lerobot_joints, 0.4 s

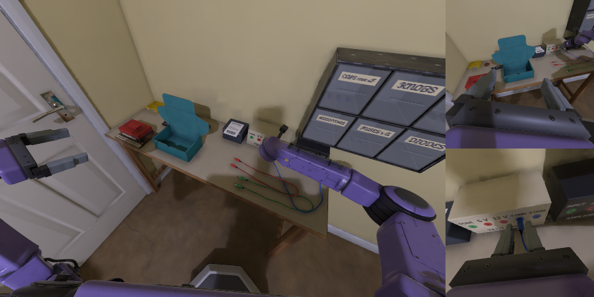R joints 73 40 96 97 -3 95 57, 660 -210 860, 72 -30 -63, -38 -92 0, 27. L joints 5 35 -120 127 52 122 -80, 389 432 1096, 81 -49 -32, -58 -77 -28, 94. Torso joints 671. Base. Camera 130 5 1387, 69 4 -73, 6 -100 0
{"right_j1.pos": 72.8, "right_j2.pos": 39.9, "right_j3.pos": 96.4, "right_j4.pos": 96.5, "right_j5.pos": -3.0, "right_j6.pos": 94.8, "right_j7.pos": 56.7, "right_grip.pos": 28, "left_j1.pos": 4.8, "left_j2.pos": 35.2, "left_j3.pos": -119.8, "left_j4.pos": 126.9, "left_j5.pos": 51.9, "left_j6.pos": 122.0, "left_j7.pos": -80.3, "left_grip.pos": 100, "t1.pos": 670.6, "forward.pos": 0.0, "left.pos": 0.0, "turn_left.pos": 0.0}

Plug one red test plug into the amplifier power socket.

{"right_j1.pos": 69.7, "right_j2.pos": 47.7, "right_j3.pos": 100.3, "right_j4.pos": 108.8, "right_j5.pos": 4.9, "right_j6.pos": 79.5, "right_j7.pos": 48.8, "right_grip.pos": 36, "left_j1.pos": 4.9, "left_j2.pos": 35.4, "left_j3.pos": -119.9, "left_j4.pos": 126.8, "left_j5.pos": 51.8, "left_j6.pos": 122.1, "left_j7.pos": -80.2, "left_grip.pos": 100, "t1.pos": 669.9, "forward.pos": 0.2, "left.pos": 0.0, "turn_left.pos": 0.0}
